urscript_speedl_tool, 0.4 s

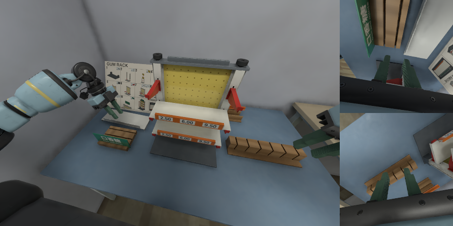R 350 260 145, -13 98 17, -86 -20 48, 32. L -251 377 392, 36 92 -12, 30 0 95, 28. Base. Head 12 43. Camera 522, 0 69 73, 100 0 0

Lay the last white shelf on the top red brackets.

speedl(in_tool([0.000, 0.000, 0.000, 0.00, 0.00, 0.00]), a=5) # right
rq_move(181) # right
speedl(in_tool([0.138, 0.075, 0.067, -0.04, -0.09, -0.07]), a=5) # left
rq_move(191) # left
set_base([0.000, 0.000, 0.000])
set_head([0.00, 0.00])
